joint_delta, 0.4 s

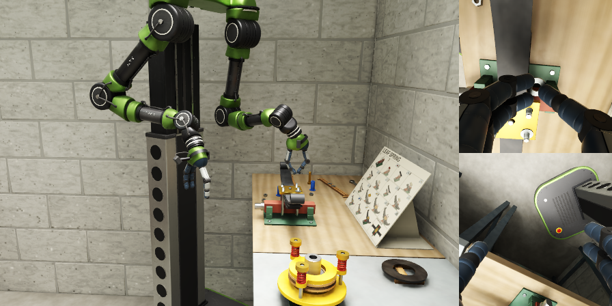R joints -12 -55 137 -26 -51 -136, 193 -234 1018, -1 1 -100, -94 35 1, 103, tips 0 -61 145, 12 59 147, -12 59 147. L joints -17 -21 123 -31 -75 -130, 373 189 1020, 0 2 -100, 85 53 1, 4, tips 0 12 145, 12 -10 147, -12 -9 147. Torso joints 830. Base. Camera 976 -1180 1435, -55 80 -23, 82 57 1

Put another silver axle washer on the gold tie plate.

R500500500500500500501t500500500i500500499m500500499 L329555477561521394496t500491496i500507497m500507497 B500500500
